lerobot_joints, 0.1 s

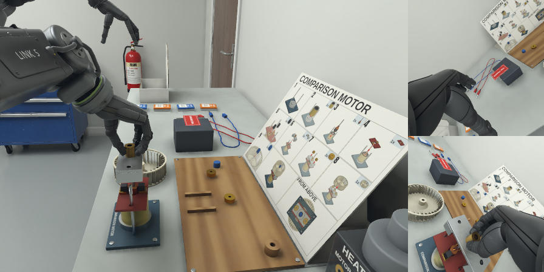R joints 103 48 -97 133 64 -64 66, 437 -66 1028, 2 6 -100, 89 46 5, 11, tips 12 28 104, 17 51 106, 4 51 105, -10 46 102, -23 48 92. L joints 43 115 -20 118 107 -67 19, 383 421 1169, 0 0 -100, -100 0 0, 81, tips 13 10 103, 18 -89 104, 3 -90 105, -11 -90 102, -24 -88 86. Torso joints 704. Base. Camera 487 -562 1266, 16 90 -40, 99 -16 4
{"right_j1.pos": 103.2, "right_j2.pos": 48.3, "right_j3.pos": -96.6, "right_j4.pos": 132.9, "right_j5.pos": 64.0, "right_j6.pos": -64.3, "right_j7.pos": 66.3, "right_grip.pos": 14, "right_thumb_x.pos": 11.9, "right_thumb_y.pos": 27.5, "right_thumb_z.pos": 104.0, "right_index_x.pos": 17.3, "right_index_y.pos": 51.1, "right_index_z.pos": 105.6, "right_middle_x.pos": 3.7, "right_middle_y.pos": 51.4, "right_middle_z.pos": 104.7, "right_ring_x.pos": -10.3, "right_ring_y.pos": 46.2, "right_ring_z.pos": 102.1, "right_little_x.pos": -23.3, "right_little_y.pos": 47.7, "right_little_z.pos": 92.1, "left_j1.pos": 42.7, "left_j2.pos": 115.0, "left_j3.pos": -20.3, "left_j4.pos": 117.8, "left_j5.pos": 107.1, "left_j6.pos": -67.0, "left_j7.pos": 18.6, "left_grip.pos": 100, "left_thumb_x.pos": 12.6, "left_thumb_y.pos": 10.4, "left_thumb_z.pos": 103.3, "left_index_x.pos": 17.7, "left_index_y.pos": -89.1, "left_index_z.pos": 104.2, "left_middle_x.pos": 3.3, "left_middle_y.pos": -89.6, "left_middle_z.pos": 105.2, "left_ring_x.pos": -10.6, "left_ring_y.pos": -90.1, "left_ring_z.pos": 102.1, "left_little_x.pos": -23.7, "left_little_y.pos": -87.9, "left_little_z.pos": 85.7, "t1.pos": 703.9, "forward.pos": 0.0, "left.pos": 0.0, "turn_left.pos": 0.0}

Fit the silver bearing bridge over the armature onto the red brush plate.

{"right_j1.pos": 101.3, "right_j2.pos": 48.1, "right_j3.pos": -97.6, "right_j4.pos": 133.2, "right_j5.pos": 60.7, "right_j6.pos": -64.1, "right_j7.pos": 67.8, "right_grip.pos": 0, "right_thumb_x.pos": 14.4, "right_thumb_y.pos": 41.6, "right_thumb_z.pos": 98.8, "right_index_x.pos": 16.7, "right_index_y.pos": 40.6, "right_index_z.pos": 101.9, "right_middle_x.pos": 4.0, "right_middle_y.pos": 47.4, "right_middle_z.pos": 102.9, "right_ring_x.pos": -10.3, "right_ring_y.pos": 46.1, "right_ring_z.pos": 102.2, "right_little_x.pos": -23.3, "right_little_y.pos": 47.7, "right_little_z.pos": 92.2, "left_j1.pos": 42.7, "left_j2.pos": 115.0, "left_j3.pos": -20.3, "left_j4.pos": 117.8, "left_j5.pos": 107.1, "left_j6.pos": -67.0, "left_j7.pos": 18.6, "left_grip.pos": 100, "left_thumb_x.pos": 12.6, "left_thumb_y.pos": 10.4, "left_thumb_z.pos": 103.3, "left_index_x.pos": 17.7, "left_index_y.pos": -89.1, "left_index_z.pos": 104.2, "left_middle_x.pos": 3.3, "left_middle_y.pos": -89.6, "left_middle_z.pos": 105.2, "left_ring_x.pos": -10.6, "left_ring_y.pos": -90.1, "left_ring_z.pos": 102.1, "left_little_x.pos": -23.7, "left_little_y.pos": -87.9, "left_little_z.pos": 85.7, "t1.pos": 704.0, "forward.pos": 0.0, "left.pos": 0.0, "turn_left.pos": 0.0}
